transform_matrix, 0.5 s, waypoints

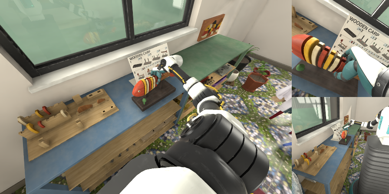R 481 -551 172, 1 21 -98, 100 -9 0, 30, tips 14 15 124, 15 74 125, 6 45 63, -10 43 56, -22 42 51. Base. Head -43 49. Camera 49 -60 740, 48 -44 -76, -68 -73 0
matrix: 0.088 0.996 0.014 0.481 0.973 -0.089 0.212 -0.551 0.213 -0.005 -0.977 0.172; gripper: 0.030; thumb: 0.014 0.015 0.124; index: 0.015 0.074 0.125; middle: 0.006 0.045 0.063; ring: -0.010 0.043 0.056; little: -0.022 0.042 0.051
base: 0.000 0.000 0.000
head: -0.750 0.855

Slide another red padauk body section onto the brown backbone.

matrix: 0.089 0.996 0.014 0.482 0.974 -0.090 0.210 -0.551 0.211 -0.005 -0.978 0.179; gripper: 0.037; thumb: 0.014 0.009 0.124; index: 0.015 0.082 0.126; middle: 0.006 0.045 0.064
